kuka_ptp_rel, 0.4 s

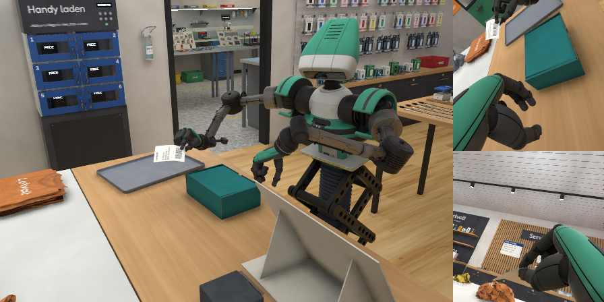R joints 82 64 -94 98 98 41 -7, 659 -211 218, 83 49 -26, 32 -5 95, 0, tips 15 38 124, 20 47 124, 6 45 63, -10 43 56, -22 42 51. L joints 83 44 -55 81 -80 83 138, 571 162 188, 1 -2 -100, -24 97 -2, 30, tips 15 -24 124, 24 -69 125, 6 -69 125, -10 -40 66, -21 -39 59. Torso joints 221. Base. Camera 1346 951 706, -57 -74 -35, -79 62 -2

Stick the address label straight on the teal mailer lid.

R: PTP_REL {A1 -0.01, A2 -0.23, A3 -0.03, A4 -0.38, A5 -0.11, A6 -0.05, A7 0.22}
L: PTP_REL {A1 0.06, A2 -0.26, A3 -0.07, A4 -0.47, A5 -0.05, A6 0.05, A7 -0.19}
SET_base({forward -21.0, left -19.8, turn_left -3.40})
